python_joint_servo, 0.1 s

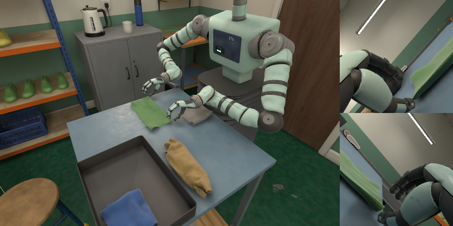R joints 39 54 -66 126 -9 -88 116, 493 -161 31, 67 0 -75, 74 7 66, 32, tips 13 17 105, 18 61 105, 4 61 106. L joints 39 40 -65 122 -8 -94 110, 492 92 32, 67 -1 -75, -74 7 -67, 32, tips 13 -17 104, 18 -62 105, 3 -62 105. Torso joints 201. Base. Camera 858 672 576, -41 -68 -60, -85 52 -1
right.servo_j([0.675, 0.950, -1.151, 2.205, -0.152, -1.527, 2.018])
right.gripper.move(0.032)
right.move_thumb(0.013, 0.017, 0.105)
right.move_index(0.018, 0.061, 0.105)
right.move_middle(0.004, 0.061, 0.106)
left.servo_j([0.687, 0.703, -1.134, 2.133, -0.136, -1.636, 1.916])
left.gripper.move(0.032)
left.move_thumb(0.013, -0.017, 0.104)
left.move_index(0.018, -0.062, 0.105)
left.move_middle(0.003, -0.062, 0.105)
torso.move(0.201)
base.move(0.000, 0.000, 0.000)

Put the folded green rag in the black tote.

right.servo_j([0.664, 0.985, -1.148, 2.224, -0.158, -1.517, 2.029])
right.move_thumb(0.013, 0.017, 0.104)
left.servo_j([0.677, 0.733, -1.130, 2.156, -0.137, -1.630, 1.921])
left.move_middle(0.004, -0.061, 0.105)
